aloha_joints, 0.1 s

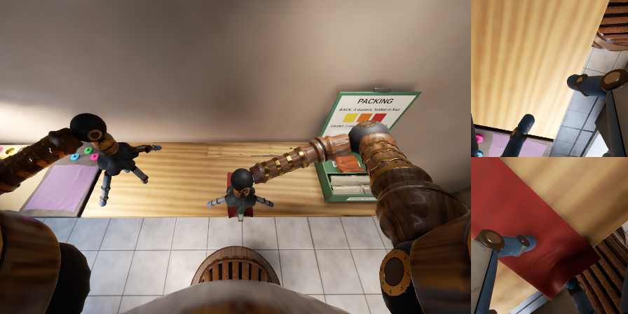R joints 29 70 -125 122 -128 75 106, 396 -22 22, 2 0 -100, -100 0 -2, 62, tips 0 -41 179, 146 0 158, 0 41 179, -146 0 158. L joints 89 75 -101 131 -109 92 -77, 461 414 207, 0 -1 -100, -50 -86 0, 79, tips 0 50 179, 146 0 157, 0 -49 179, -146 0 157. Torso joints 459. Base. Head 0 56. Camera 107 3 871, 56 0 -83, 0 -100 0
[1.551, 1.302, -1.762, 2.288, -1.897, 1.600, -1.340, 0.41, 0.000, 0.050, 0.179, 0.146, 0.000, 0.157, 0.000, -0.049, 0.179, -0.146, 0.000, 0.157, 0.498, 1.223, -2.182, 2.137, -2.240, 1.302, 1.852, 0.32, 0.000, -0.041, 0.179, 0.146, 0.000, 0.158, 0.000, 0.041, 0.179, -0.146, 0.000, 0.158, 0.459, 0.000, 0.000, 0.000, -0.001, 0.978]

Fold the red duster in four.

[1.551, 1.302, -1.762, 2.288, -1.897, 1.600, -1.340, 0.41, 0.000, 0.050, 0.179, 0.146, 0.000, 0.157, 0.000, -0.050, 0.179, -0.146, 0.000, 0.157, 0.498, 1.221, -2.184, 2.139, -2.243, 1.303, 1.855, 0.24, 0.000, -0.034, 0.177, 0.144, 0.000, 0.160, 0.000, 0.034, 0.177, -0.145, 0.000, 0.159, 0.459, 0.000, 0.000, 0.000, -0.001, 0.978]
